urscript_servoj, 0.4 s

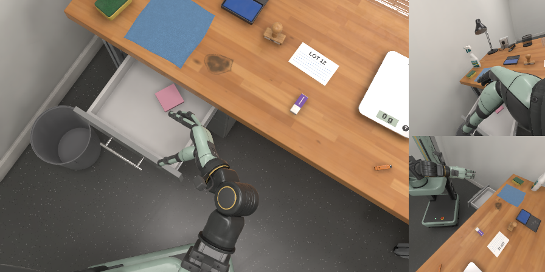R joints -52 110 4 4 56 -74 11, 169 483 475, -77 37 -52, 43 90 0, 96, tips 15 -12 123, 21 106 124, 4 106 125, -13 107 122. Torso joints 410. Camera 207 233 1491, 4 23 -97, 98 -21 -1
servoj([-0.9120, 1.9136, 0.004, 0.004, 0.9784, -1.2863, 0.1903])
rq_move(0)
set_thumb([0.015, -0.012, 0.123])
set_index([0.021, 0.106, 0.124])
set_middle([0.004, 0.106, 0.125])
set_ring([-0.013, 0.107, 0.122])
set_torso([0.410])

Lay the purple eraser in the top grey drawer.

rq_move(67)
set_index([0.016, 0.106, 0.124])
set_middle([0.006, 0.043, 0.079])
set_ring([-0.010, 0.040, 0.070])
